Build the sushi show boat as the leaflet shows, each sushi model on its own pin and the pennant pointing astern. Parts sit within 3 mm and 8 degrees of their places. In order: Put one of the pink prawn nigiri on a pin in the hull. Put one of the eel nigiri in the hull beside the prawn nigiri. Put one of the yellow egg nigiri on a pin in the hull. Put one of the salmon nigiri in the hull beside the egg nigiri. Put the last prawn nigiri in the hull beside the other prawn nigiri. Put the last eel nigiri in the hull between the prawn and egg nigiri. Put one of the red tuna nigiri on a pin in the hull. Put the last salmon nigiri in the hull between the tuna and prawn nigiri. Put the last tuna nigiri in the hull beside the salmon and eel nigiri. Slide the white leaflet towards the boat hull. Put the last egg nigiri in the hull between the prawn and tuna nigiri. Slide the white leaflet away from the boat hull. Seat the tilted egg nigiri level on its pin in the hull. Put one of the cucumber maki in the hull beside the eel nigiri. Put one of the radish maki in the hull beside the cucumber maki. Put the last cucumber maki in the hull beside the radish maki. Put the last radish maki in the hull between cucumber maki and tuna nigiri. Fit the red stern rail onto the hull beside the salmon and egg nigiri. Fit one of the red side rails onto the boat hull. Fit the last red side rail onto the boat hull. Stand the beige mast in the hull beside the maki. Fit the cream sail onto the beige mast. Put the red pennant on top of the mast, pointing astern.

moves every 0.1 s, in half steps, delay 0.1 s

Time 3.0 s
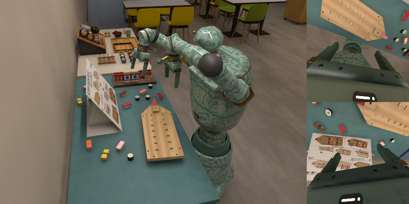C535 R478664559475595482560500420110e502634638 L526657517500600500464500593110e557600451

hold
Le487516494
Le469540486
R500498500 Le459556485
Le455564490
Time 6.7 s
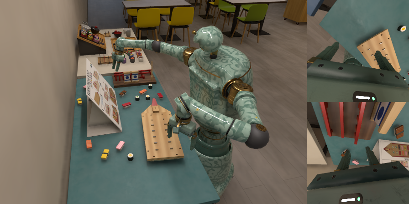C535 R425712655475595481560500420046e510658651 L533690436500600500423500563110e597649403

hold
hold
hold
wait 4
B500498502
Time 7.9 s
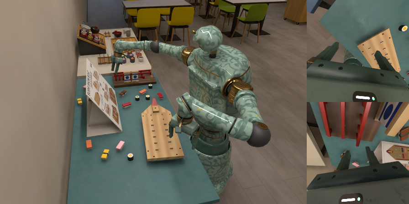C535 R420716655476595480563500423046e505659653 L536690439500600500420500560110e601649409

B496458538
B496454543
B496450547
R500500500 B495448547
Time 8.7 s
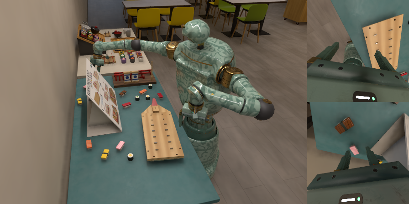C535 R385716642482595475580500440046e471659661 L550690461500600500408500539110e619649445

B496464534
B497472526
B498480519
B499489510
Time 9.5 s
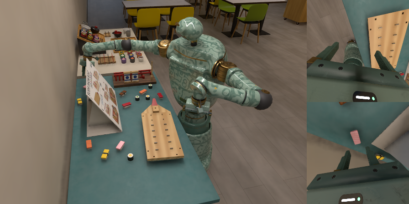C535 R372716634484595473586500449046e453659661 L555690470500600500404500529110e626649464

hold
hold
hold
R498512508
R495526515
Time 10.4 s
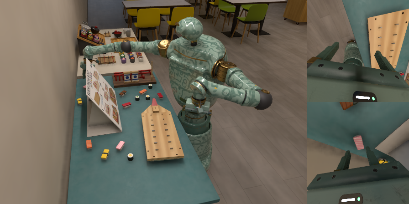C535 R371727637484595474585500448046e452664657 L555690471500600500404500529110e626649464

R501522503
hold
hold
R500498500
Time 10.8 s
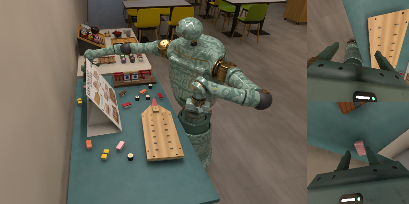C535 R371731637484595474585500448046e452665656 L555690471500600500404500529110e626649464

hold
hold
R499492496494500505500
R499488489487498508500
R499488483477494514500
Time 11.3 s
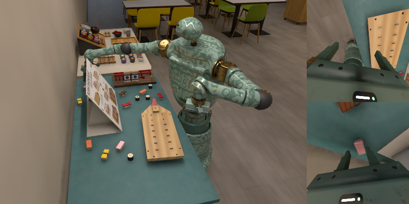C535 R371730636481593470586500448046e453665659 L555690471500600500404500529110e626649464

R497492478474492517500
R497500482479494514500
R500506487484496510500
R500504494
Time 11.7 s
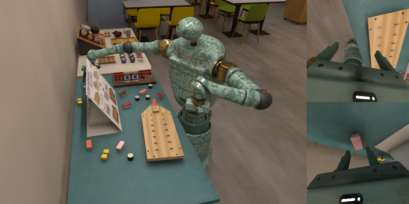C535 R371730632475586455588500452046e455666664 L555690471500600500404500529110e626649464

hold
hold
hold
R502524501
R504544501
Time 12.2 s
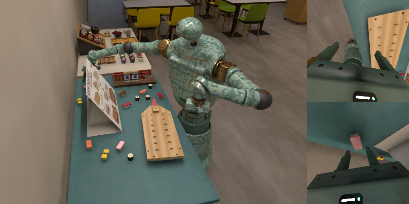C535 R370730632474585453588500452046e455667663 L555690471500600500404500529110e626649464

R504546501
R501530503
R502514501
R502504501
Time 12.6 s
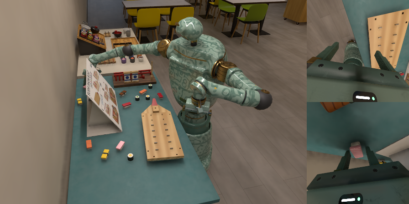C535 R371739632475585453588500452046e455671661 L555690471500600500404500529110e626649464

hold
R500498500500500500478
R500498500
hold
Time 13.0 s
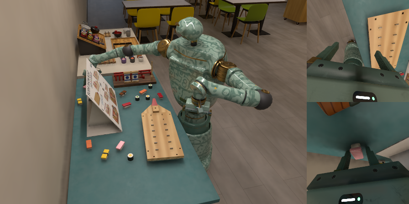C535 R371739632475585453588500452028e455671661 L555690471500600500404500529110e626649464

hold
hold
R500500500500500500494
hold
hold
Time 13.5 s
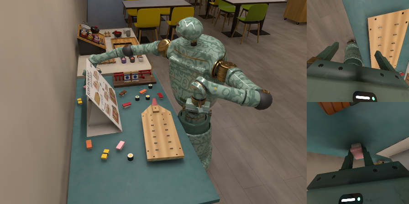C535 R371739632475585453588500452028e455671660 L555690471500600500404500529110e626649464

R500474500
R500446500
R502412501
R501388498
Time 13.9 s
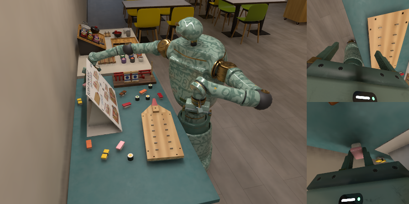C535 R371732632475585454588500452028e455668663 L555690471500600500404500529110e626649464

R489378494501494509500
R478378491505488516500
R476378484507486519500e498462499
R480378477508484521500e495464496
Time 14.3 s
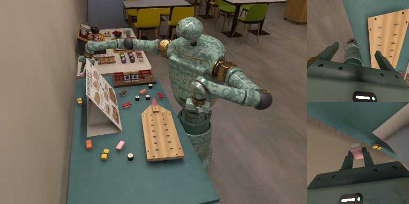C535 R368706631470584455590509457028e456660668 L555690471500600500404500529110e626649464

R487380469508482521500
R494382458509482519500
R501384450509480519500
R509388440509478519500
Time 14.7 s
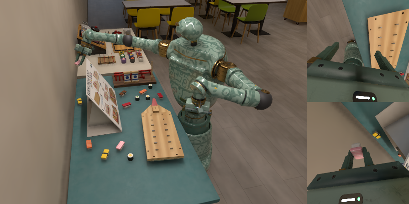C535 R365681624463582456592525470028e455653666 L555690471500600500404500529110e626649464

R517396432509476519500
R524400424507474519500
R532408418507472517500
R538416413508470515500
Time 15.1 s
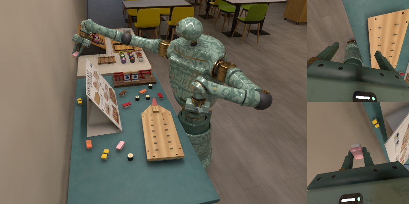C535 R370657607460579453591541491028e452647659 L555690471500600500404500529110e626649464

R545424405508468515500
R552434403506470514500
R557442400504470514500
R561446400502468513500e491478463
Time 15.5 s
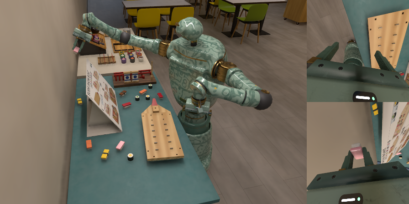C535 R379643590461577450586550510028e450644653 L555690471500600500404500529110e626649464

R566452399503466511500e492478460
R570458398503466509500e493478456
R574466398501466509500
R576472398501466509500
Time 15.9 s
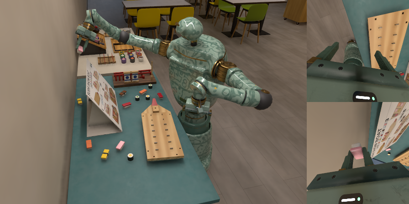C535 R394634569468576443577556532028e448640644 L555690471500600500404500529110e626649464

R579478401500466506500
R583482403499466504500
R587486404499466504500
R590490407499466504500
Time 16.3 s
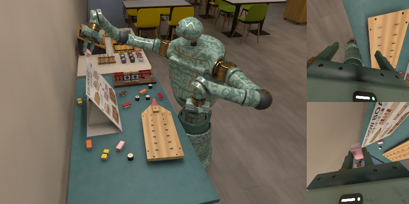C535 R413630545481575436562559551028e447637631 L555690471500600500404500529110e626649464

R594496410499466502500
R595500411500466500500
R599504412500466500500
R600510416499468497500e508498442
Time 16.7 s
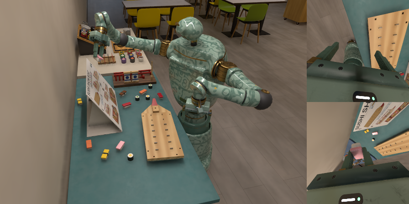C535 R434630526497575434547560565028e448636618 L555690471500600500404500529110e626649464

R603514421499468496500
R603518426501468496500
R604526430504470495500
R605532433504470493500
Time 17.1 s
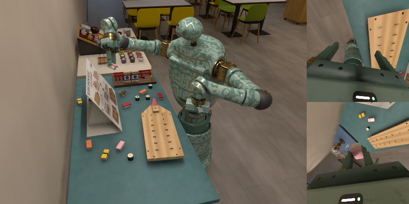C535 R453634512512576436534558574028e449636608 L555690471500600500404500529110e626649464

R604538436504470493500
R602546442506472494500
R603554447509474492500
R602562450511476491500
